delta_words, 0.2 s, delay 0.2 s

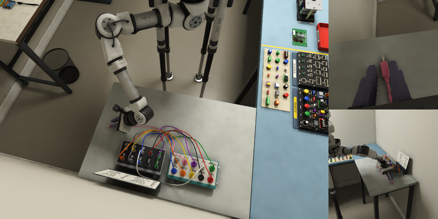R -297 908 324, -77 63 6, 10 2 100, 19. Base. Camera 952, -5 92 40, 100 5 0

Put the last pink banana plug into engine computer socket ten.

R left 1 down 4 away 3 tipaway 1 ccw 1 tipleft 1
